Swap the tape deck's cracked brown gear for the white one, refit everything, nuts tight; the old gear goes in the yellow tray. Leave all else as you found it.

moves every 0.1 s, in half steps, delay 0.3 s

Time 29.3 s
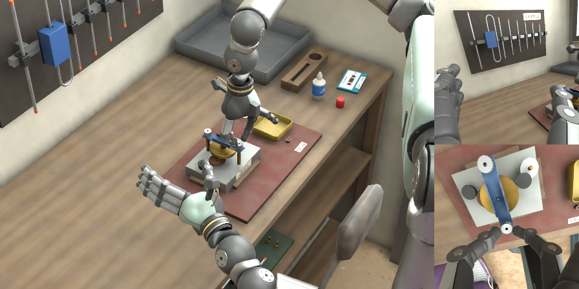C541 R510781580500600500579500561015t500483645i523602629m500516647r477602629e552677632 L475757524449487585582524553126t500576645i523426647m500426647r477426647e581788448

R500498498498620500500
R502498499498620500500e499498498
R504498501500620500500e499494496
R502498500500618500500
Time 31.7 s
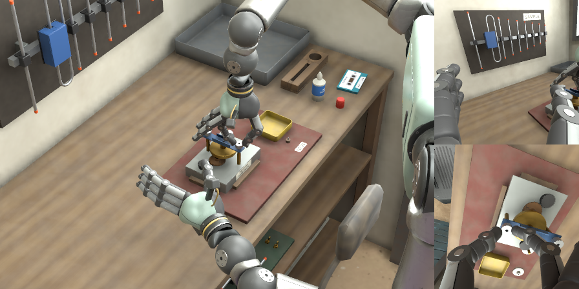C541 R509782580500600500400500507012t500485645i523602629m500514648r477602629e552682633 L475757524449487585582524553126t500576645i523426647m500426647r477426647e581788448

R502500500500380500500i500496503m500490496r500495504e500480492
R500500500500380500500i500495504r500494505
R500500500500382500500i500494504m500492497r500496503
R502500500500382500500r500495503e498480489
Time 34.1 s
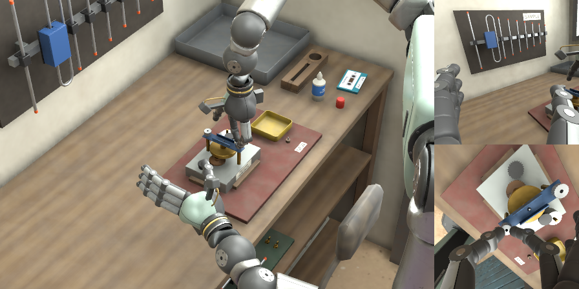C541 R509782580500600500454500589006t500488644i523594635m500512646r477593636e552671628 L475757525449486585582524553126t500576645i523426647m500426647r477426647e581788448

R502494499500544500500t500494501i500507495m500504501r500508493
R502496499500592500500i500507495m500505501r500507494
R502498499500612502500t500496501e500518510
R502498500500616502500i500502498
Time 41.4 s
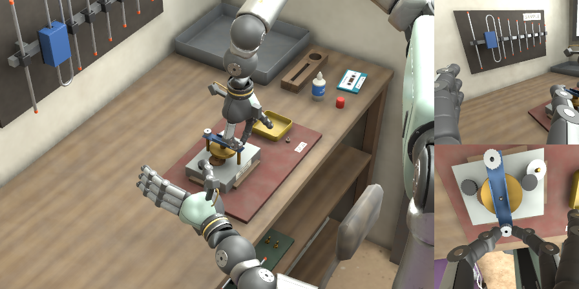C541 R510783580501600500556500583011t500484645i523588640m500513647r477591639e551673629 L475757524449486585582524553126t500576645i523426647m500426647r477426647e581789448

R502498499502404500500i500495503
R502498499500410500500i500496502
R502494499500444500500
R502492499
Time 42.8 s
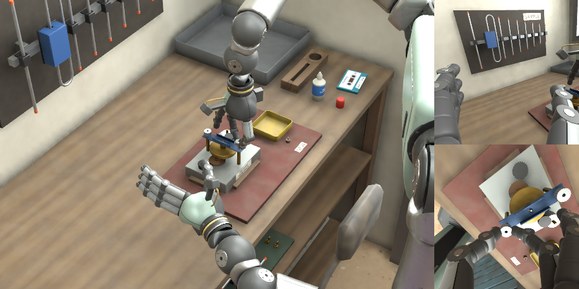C541 R510781580500600500456500590011t500484645i523578645m500513647r477587641e552671629 L475757524449487585582524553126t500576645i523426647m500426647r477426647e581789448

R509470496498590500500
R510476494498600500500
R512482494500604500500
R512488493500604500500e501506504
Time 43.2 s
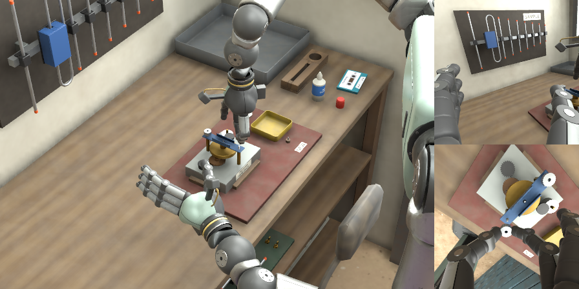C541 R510776580500600500489500599011t500484645i523578645m500513647r477587641e554670630 L475757524449486585582524553126t500576645i523426647m500426647r477426647e581789448

R510492492498606500500e500506502
R510496492499606498500e499512506
R512500493499604498500e497516505
R512504493499606498500e495520505
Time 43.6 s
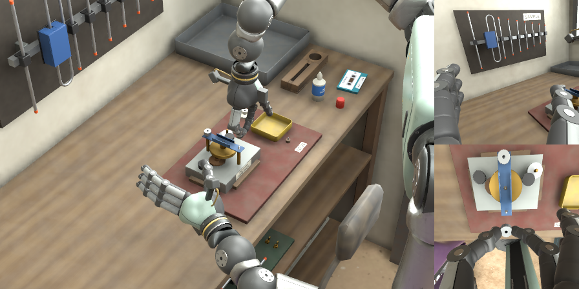C541 R512772578499600499569501573011t500484645i523578645m500513647r477587641e555672633 L475757524449486585582524553126t500576645i523426647m500426647r477426647e581789448

R512508494498606500500e497518505
R512514493498606500500e496508499
R512516493499604498500e495500495
R512520493499604498500e493510496
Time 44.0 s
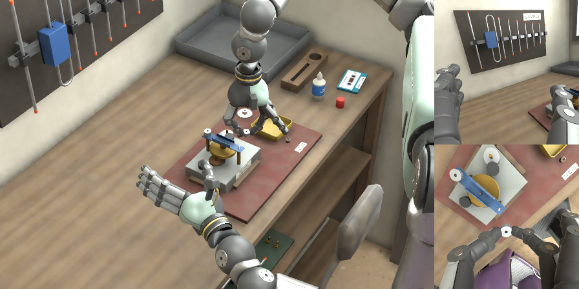C541 R514772577500600499600500502011t500484645i523578645m500513647r477587641e555676634 L475757524449486585582524553126t500576645i523426647m500426647r477426647e581788448

R512526493499602498500e491524502
R512532494499600498500e491532504
R509538496499598498500e489534502
R510546494499596498500e489542504
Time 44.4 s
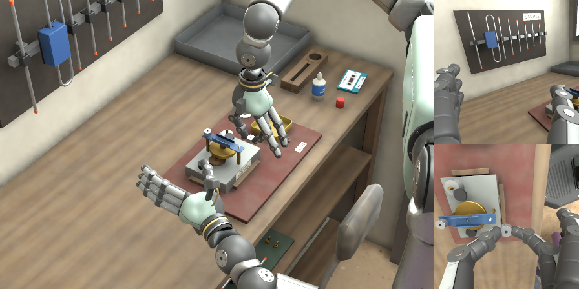C541 R517777575500600498572499430011t500484645i523578645m500513647r477587641e554678634 L475757524449486585582524553126t500576645i523426647m500426647r477426647e581788448

R508552494498592500500e488542499
R507560496498586500500
R507564497499576498500
R505560497499556498500
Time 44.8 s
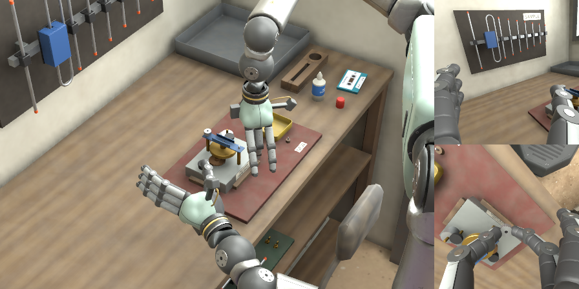C541 R518785574500600498515498401011t500484645i523578645m500513647r477587641e552684635 L475757524449487585582524553126t500576645i523426647m500426647r477426647e581788448

R503548497500538500500
R502532499500520500500
R502520500
R502514500e501518504
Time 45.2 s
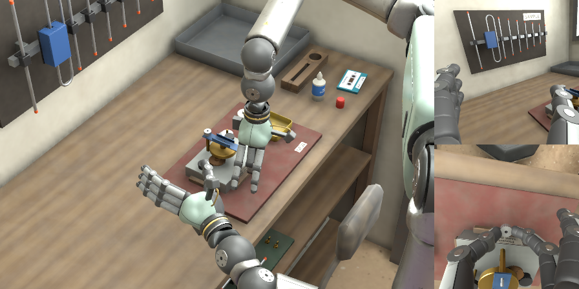C541 R519800574500600497458497409011t500484645i523578645m500513647r477587641e549696634 L475757524449487585582524553126t500576645i523426647m500426647r477426647e581789448

R502510499
R502506499
hold
hold
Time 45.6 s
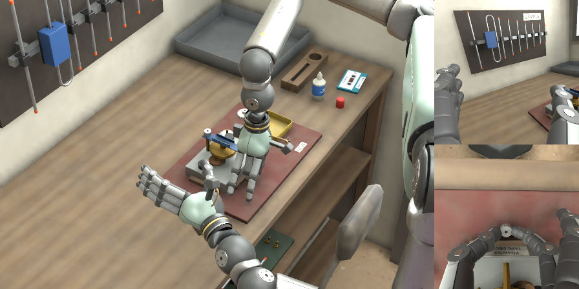C541 R519804574500600497453497412011t500484645i523578645m500513647r477587641e549699634 L475757524449486585582524553126t500576645i523426647m500426647r477426647e581789448

Rt500506498m500489496
Rt500501500m500499500
Rt500499500m500501500
hold
Rt500499500m500501500
Rt500498500
Rt500495500m500504500
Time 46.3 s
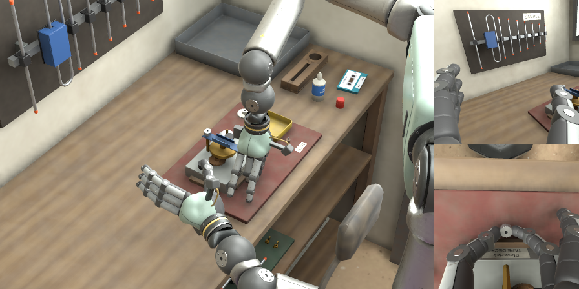C541 R519805574500600497453497412013t500483645i523578645m500514647r477587641e549700634 L475757524449486585582524553126t500576645i523426647m500426647r477426647e581788448

Rt500494500m500504499
Rt500494500
R502498500t500495500m500501499
R502492500t500493500i500508496m500503500r500505497
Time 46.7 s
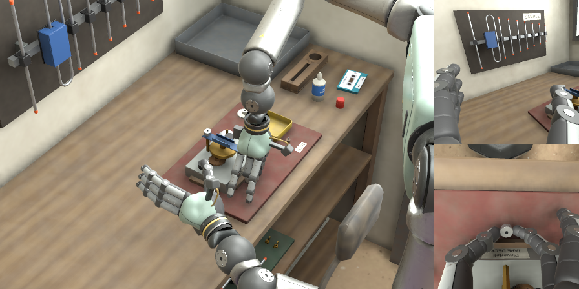C541 R519805574500600497453497412019t500481644i523578645m500518647r477587641e549700634 L475757524449486585582524553126t500576645i523426647m500426647r477426647e581788448

R502478500t500494500i500514492r500508494
R500456500500502502500t500499500i500523484m500501500r500515488
R497436503500508500500t500504500i500517488m500494499r500511491
R488420507500516500500t500500501i500512491m500499500r500508493e509440498
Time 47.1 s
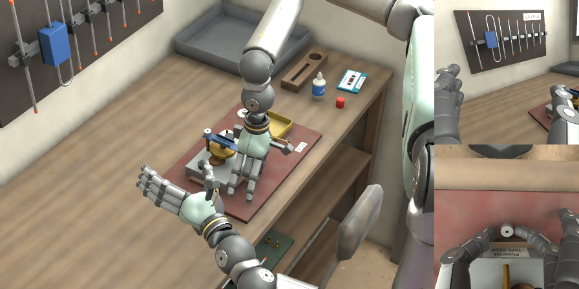C541 R519804574500600497453497412026t500476644i523582644m500520646r477589640e549700634 L475757524449486585582524553126t500576645i523426647m500426647r477426647e581788448

R476408517502524499500t500502500m500499500e511424496
R463410526502530499500m500499500e513428495
R451424534500538498500t500506499i500498502m500491498r500498502e512438493
R439442543500544498500t500501500i500499500m500501500r500501500e505458489
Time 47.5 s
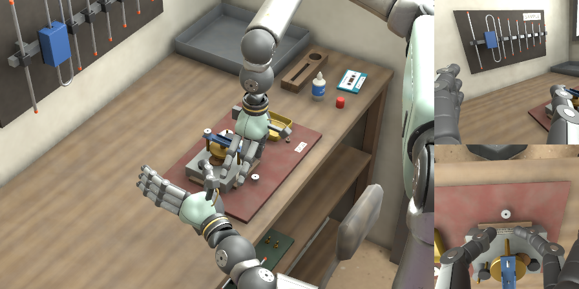C541 R517789575499600497445497416025t500476645i523602630m500518646r477601630e551691636 L475757524449486585582524553126t500576645i523426647m500426647r477426647e581789448

R431464548502548499500m500502500e493480484
R430486547502548499500t500501500i500501499m500505501e487484478
R434504544502544500500t500501501i500504496e479494475
R448514537502534500500i500504496e480508481
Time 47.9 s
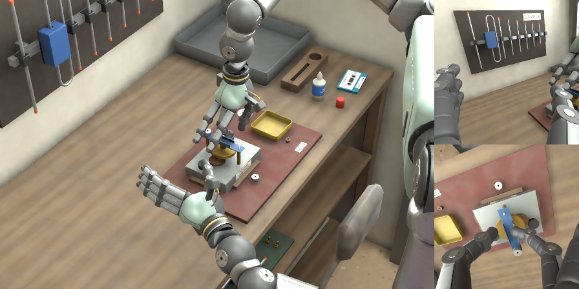C541 R505774584500600498423499436019t500478644i523601631m500515645r477602629e554678634 L475757524449486585582524553126t500576645i523426647m500426647r477426647e581788448

R468520523502522500500i500504496r500502498
R483516510501512502500
hold
hold
